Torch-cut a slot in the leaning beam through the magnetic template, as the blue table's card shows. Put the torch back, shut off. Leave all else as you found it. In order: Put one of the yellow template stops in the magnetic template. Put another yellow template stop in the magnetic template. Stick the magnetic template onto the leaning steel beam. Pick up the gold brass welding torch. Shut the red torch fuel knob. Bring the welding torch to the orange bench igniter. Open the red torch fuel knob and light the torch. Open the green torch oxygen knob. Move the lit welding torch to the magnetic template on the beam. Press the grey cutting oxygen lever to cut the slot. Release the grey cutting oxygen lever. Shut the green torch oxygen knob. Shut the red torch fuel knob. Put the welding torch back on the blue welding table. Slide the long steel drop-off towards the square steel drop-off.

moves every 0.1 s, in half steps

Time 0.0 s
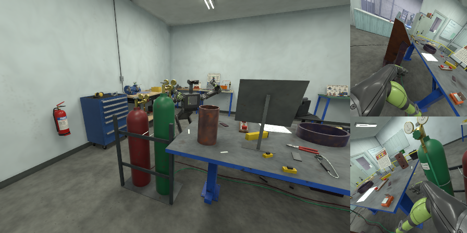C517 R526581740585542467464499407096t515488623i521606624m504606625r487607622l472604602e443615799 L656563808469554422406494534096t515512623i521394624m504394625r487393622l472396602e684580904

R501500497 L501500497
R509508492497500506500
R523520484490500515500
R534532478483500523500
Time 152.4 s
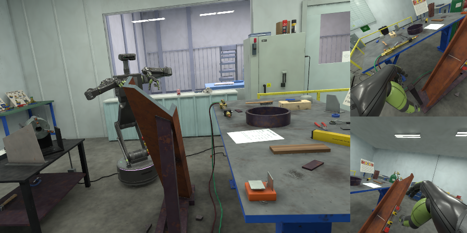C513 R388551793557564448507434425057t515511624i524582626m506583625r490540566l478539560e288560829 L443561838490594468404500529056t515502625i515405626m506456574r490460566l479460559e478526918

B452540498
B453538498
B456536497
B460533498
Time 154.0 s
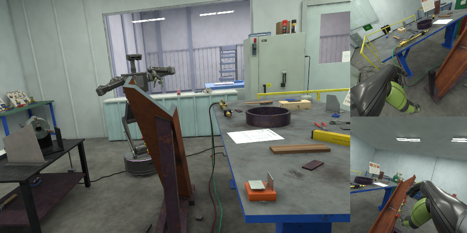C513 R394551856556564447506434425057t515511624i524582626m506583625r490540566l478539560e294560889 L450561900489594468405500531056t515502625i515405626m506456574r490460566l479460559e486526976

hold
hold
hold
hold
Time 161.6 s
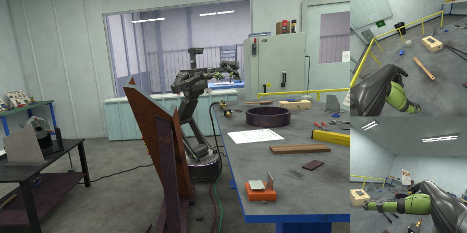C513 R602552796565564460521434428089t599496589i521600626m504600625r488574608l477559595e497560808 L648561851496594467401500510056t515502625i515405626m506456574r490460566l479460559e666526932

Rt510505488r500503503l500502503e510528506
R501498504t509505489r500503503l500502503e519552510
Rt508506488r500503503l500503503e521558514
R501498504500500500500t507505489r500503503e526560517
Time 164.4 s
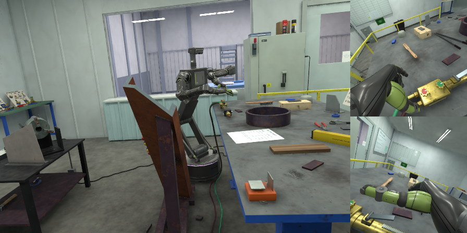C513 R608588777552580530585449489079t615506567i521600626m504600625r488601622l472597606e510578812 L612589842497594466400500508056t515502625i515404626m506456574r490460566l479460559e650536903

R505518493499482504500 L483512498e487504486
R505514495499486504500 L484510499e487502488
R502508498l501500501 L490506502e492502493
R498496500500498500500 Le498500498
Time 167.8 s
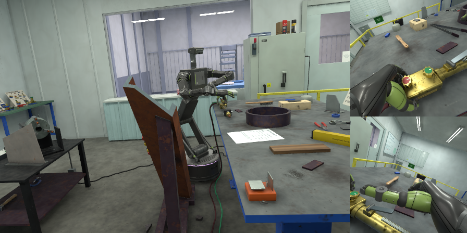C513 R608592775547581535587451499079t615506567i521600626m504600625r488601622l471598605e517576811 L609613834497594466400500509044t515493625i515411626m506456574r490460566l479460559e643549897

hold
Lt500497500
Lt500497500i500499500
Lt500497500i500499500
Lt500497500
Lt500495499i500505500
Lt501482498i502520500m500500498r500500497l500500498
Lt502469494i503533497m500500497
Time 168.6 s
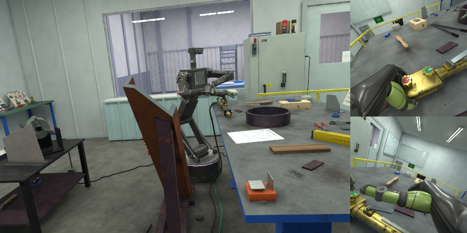C513 R608592775547581535587451499079t615506567i521600626m504600625r488601622l471598605e517576811 L609613834497594466400500509039t515488624i515412626m506456573r490460565l479460559e643549897

Lt502465492i503535495m500500497r500500497l500500497
Lt503464491i503536493m500500497r500500497
Lm500500497r500500497l501500498
Lm500500497r500500497l501499498
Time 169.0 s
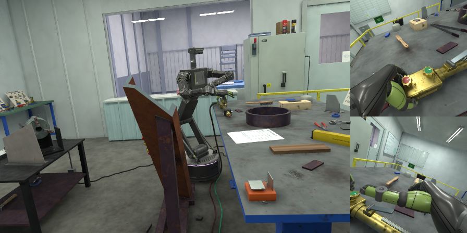C513 R608592775547581535587451499079t615506567i521600626m504600625r488601622l471598605e517576811 L609613834497594466400500508038t515487624i515413626m506456569r490460562l479460556e643549897

Lm500500497r500500497l501499498
R499500504 L500494502
R499518504 L500476500506500499500m500500497r500499497l500500498
R501534504 L499454496510500498500e492488493
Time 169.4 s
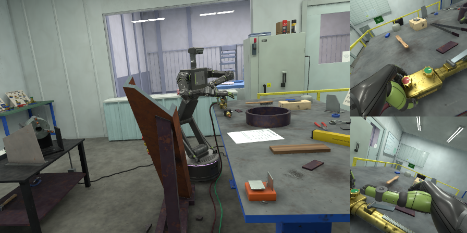C513 R608595775546581535587451498079t615506567i521600626m504600625r488601622l471598605e517576812 L609611834497595469400500508038t515487625i515413626m506456566r491460558l479459553e643548897

R501542506 L498440492512500497500t503464491m500500497l500500498e495486495
R502542508498500500500 L500438492514500499500e490470490
R500546508 L500432490514500497500m500499498r499499499l500499499e484458485
R499542506 L500430490512500497500e485458489
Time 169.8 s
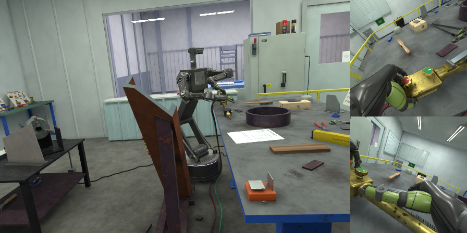C513 R609604776546582534587451499079t615506567i521600626m504600625r488601622l471598605e518580814 L609601832498598478400500508038t515487625i515413626m506456563r490459557l479459552e640543895

R499540506 L498434490510502498500e486464491
R501538506 L498442490510502498500r500499499l500499499e481470488
R501532506 L500448492508500498500e484472491
R499524506498502500500 L499456494506500499500e486476493
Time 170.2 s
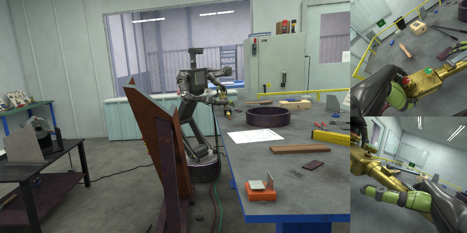C513 R609612776546582534587451499079t615506567i521600626m504600625r488601622l471598605e520582815 L609590830499599486400500508038t515487625i515413626m506455563r490458556l478458551e637537893

R497514507 L500472500e493486497
R499500504 Le495492497
L501488504500500500500
hold
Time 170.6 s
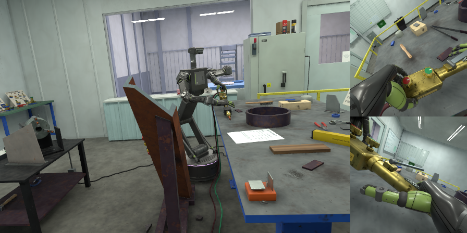C513 R609614776546582533587451498079t615506567i521600626m504600625r488601622l471598605e520583816 L609588829500599488400501508038t515488625i515413626m506455563r490458556l478458551e636535892

hold
hold
hold
hold
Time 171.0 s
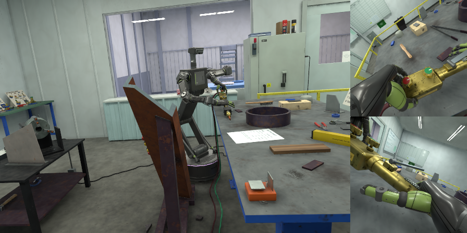C513 R609614776546582533587451498079t615506567i521600626m504600625r488601622l471598605e520583816 L609588829500599488400501508038t515488625i515413626m506455563r490458556l478458551e636536892

hold
Rm500495500r500495500l501497502
Ri501491501m500485500r499485501l499496502
Ri501485502m499488501r498485501l501488505
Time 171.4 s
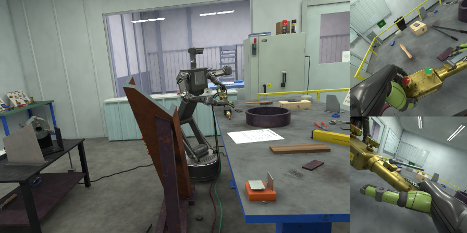C513 R609614776546582533587451499072t615506567i521595626m504591625r487591623l471595607e520583816 L609588829500599488400501508038t515488625i515413626m506455563r490458556l478458551e636536892

Ri503485502m499485499r496485500l501488504
Ri503485501m500486498r498485499l501488504
Ri502485499m501486497r500486498l502488502
Ri500485499m501486496r501486498l503488502 Lt504463491r500499500
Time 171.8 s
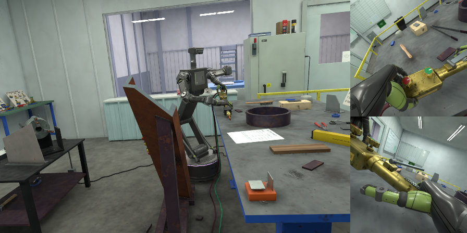C513 R609614776546582533587451499053t615506567i524575627m504574623r485573621l473577612e520583816 L609588829500599488400501508038t515488625i515413626m506455563r490458556l478458551e636536892

Ri499485498m501487495r502486497l503488501
Ri499486497m500487495r502487496l504488500
Ri498486496m500488494r502487495l504488500
Ri498486495m500488493r501488494l505488499
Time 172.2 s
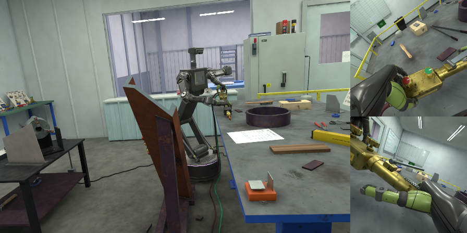C513 R609614776546582533587451499038t615506567i523559624m504560618r487559617l474564612e520583816 L609588829500599488400501508038t515488625i515413626m506455563r490457556l478458551e636536892

Ri498487495m501489493r501488494l505489498
Rt495508508i498487494m501489492r501489493l506489498
Rt490512517i498487493m500490492r502489492l506489497
Rt486525519i499488492m500491491r502490492l507489497
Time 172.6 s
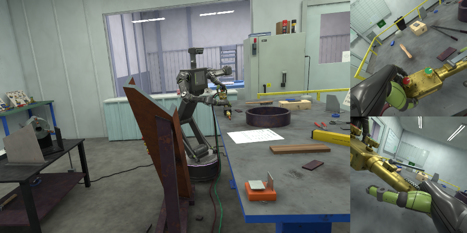C513 R609614776546582533587451499013t608515579i519542616m505544606r489543608l474550610e520583816 L609588829499599488400500508039t515488625i515414626m506455563r490457556l478458551e636536892

Rt486526516i499488492m499492491r502491491l507490496
Rt484528512i500492494m500492491r502491491l507492497
Rt482527507m500493490r501492491l507494497
R495502505502500500500t483525504i500498499m501494490r501493490l507496498 Lt504463490i502534494
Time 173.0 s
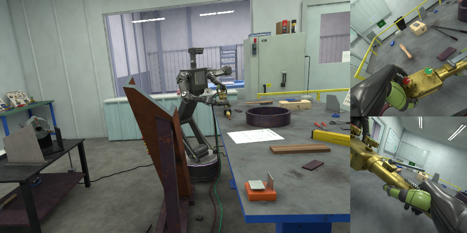C513 R609614776546583533588452499000t592542594i520534611m505535594r491532596l475544609e520583815 L609588829499599488400500509039t515488625i515414626m506455563r490457556l478458551e636536892

Rt484527500m501494490r501493490l507497498
Rt487524498m500495489r501494490l507497498
Rt489521498m500496490r500495489l507496498 L501488504
hold
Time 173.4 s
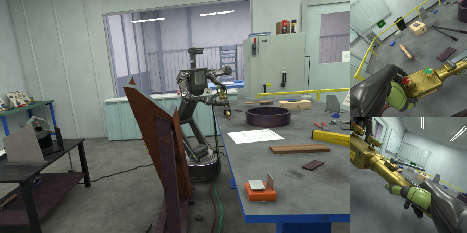C513 R609614776545583532587452502000t591545594i520538613m505529582r492525583l475544609e521583815 L609588829499599488400500509038t515488625i514413626m506455563r490457556l478458551e636535892

hold
R497486503504506501500 L501478506498500500500
R497468503 L502464508496500501500
R497446503500506500500 L500452510494498499500e506476507
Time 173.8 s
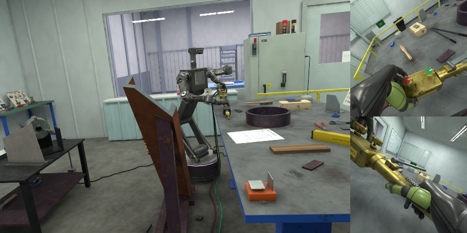C513 R609612776545583532588452502000t591546593i520537613m505528581r492524581l475542608e520582815 L609584829499599486400500509038t515487624i515413626m506455563r490457556l478458551e637534893

R498428500496506499500r500501495l500499500 L499448513492498500500e504460509
R499414496494508499500m500500498l500498499 L499444515492500502500e503448512
R499400496494506501500m500500497r501500495l500496498 L499444515492500502500e501446514
R499406496494506501500t487518501r501500497l500495498 L499448513492498502500e497448513
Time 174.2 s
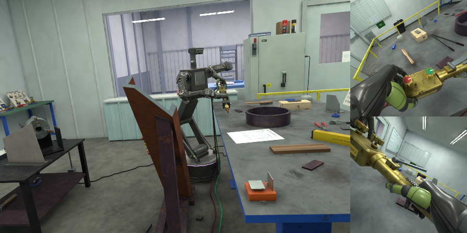C513 R608600776545585528588452504000t591547592i520537613m506528581r492525579l475540607e515579813 L609574830499598480400501510038t515487624i515413626m506455563r490457556l478458551e638524896

R499416496496506501500i500497498l500495498 L499454513494498501500e498462511
R499432496497506503500l500495498 L500462510494498501500e499478506
R501438496497506503500 L500468508496498501500e499486504
R501446496 L498472509496498501500e497482505
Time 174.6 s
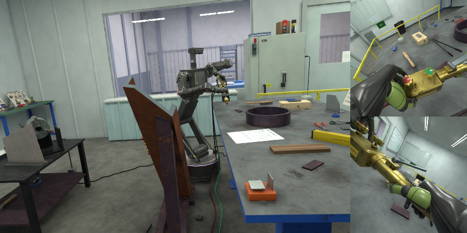C513 R608587775545586523588452507000t591547593i520536612m506528580r492524578l475537606e514574811 L609565830498597475400501509038t514487624i515412626m506455563r490457556l478458551e639517898

R500452498500506502500 L498476509t507465491e495480505
R498462498l500497499 L498486509e494488501
Le496498499
R500480498502508502500
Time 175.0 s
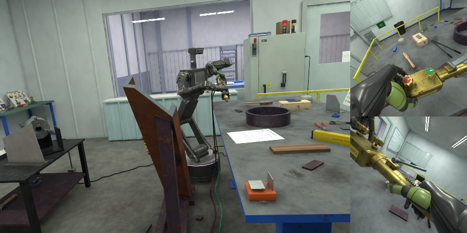C513 R608585775545587523588453508000t591547593i520536612m506528580r492524577l475536605e514573810 L609563830498597474400501509038t515487624i515412626m506455563r490457556l478458551e638514900

hold
hold
L499490506500500500500
hold
hold
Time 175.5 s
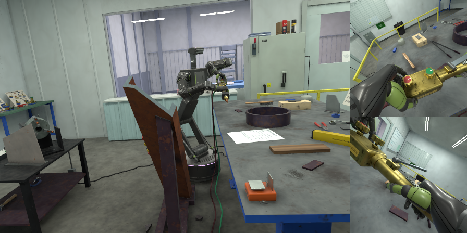C513 R608585775545586523588452508000t591547592i520536612m506528580r492524578l475536605e514573810 L609562830498597474401501510038t515487624i515412626m506455563r490457556l478458551e638514900

hold
Lt506466492i502534494
L499504506t503483498i500517499
Lt500501500i500499500
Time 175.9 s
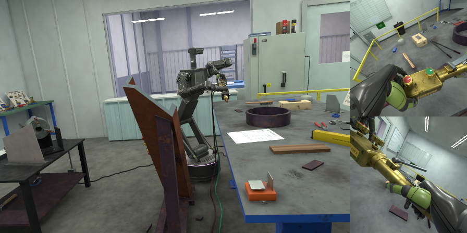C513 R608585775545586523588452508000t591547593i520536612m506528580r492524578l475536605e514573810 L609563830499597474400501510038t515487625i516412626m506455563r490457556l478458551e638514900

Lt500503500i500498500
Lt501504499i500496500
Lt500517499i500491500m500501503r500501502l500501502
Lt500514500i500491500m500501507r500503504l500501503
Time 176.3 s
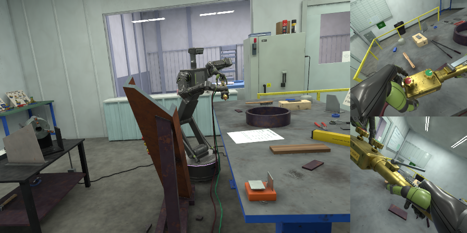C513 R608585775545587521588453508000t589546595i520536612m505528580r492524577l475534605e514573810 L609563830498597474400501509048t515492624i515404626m506455563r490457556l478458551e638514900

Lt500509500i500493499m500501509r500502506l501502506
Li500497499r500501504l500501503
Rl500499499 Lt500499500m500500505r500500502
Ri500497498 Lt500499500r500500502l500500502
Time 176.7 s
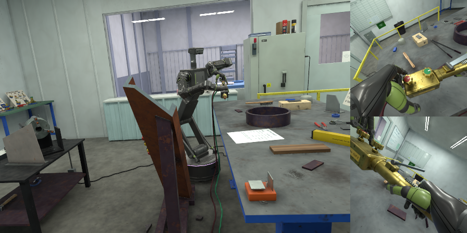C513 R608584774545587519588453508000t588546596i520536612m505528580r492524577l475533604e514573810 L609563830498597474400501509060t515501624i516396624m506457573r490459562l478460556e638514900

Li499500500
Li499501500r500500502
Li499502500r500500502l500500502
Li499503501r500500502
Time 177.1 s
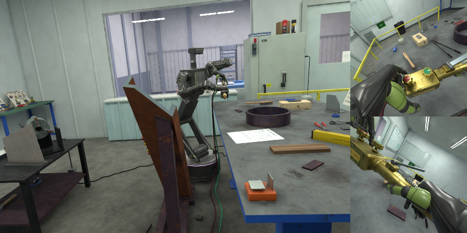C513 R609584774545587519588452508000t588546596i520536612m505528580r492524577l475533604e514573810 L609563830498597474400501509059t515501624i515396624m506457574r490459564l478460558e638514900

Lr500500502
Li500503501l501501501
Li500504501
Li500504501
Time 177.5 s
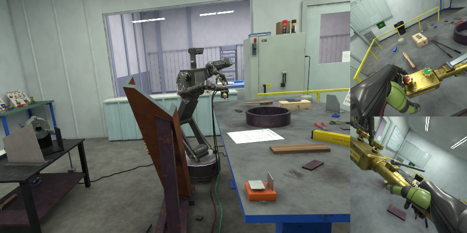C513 R608584774546587519588452508000t588546596i520536612m505528580r492524577l475533604e514573810 L609563830498597474400501509059t515501624i515397625m506457574r490460566l479461560e638514900

L499488504i500504501e494490499
L497474503502502500500e484470503
L496460501504502499500e480464504
L498456498503502497500e482474502
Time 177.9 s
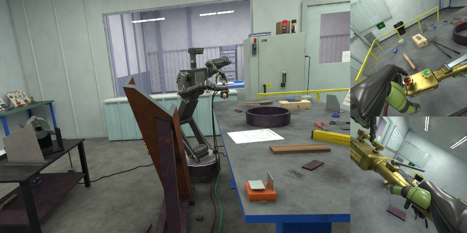C513 R609584774546587519588452508000t588547596i520536612m505528580r492524577l475533604e514573810 L609557830499597476401501510057t515501624i515401625m506457574r490460566l479461560e636509901

L500458500502504498500i500502500e486482501
L500466502502504500500i500504500
L500474502i500504500
hold
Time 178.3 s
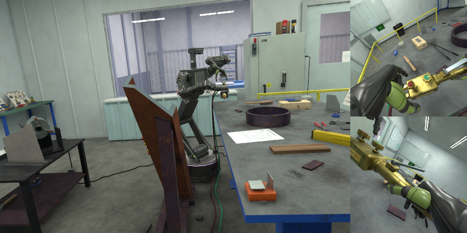C513 R609584774545587519588453508000t588547596i520536612m505528580r492524577l475533604e514573810 L609551829499597478401501512055t515501624i515405626m506457574r490460566l479461560e634506901

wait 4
L500496508
hold
L499496506
hold
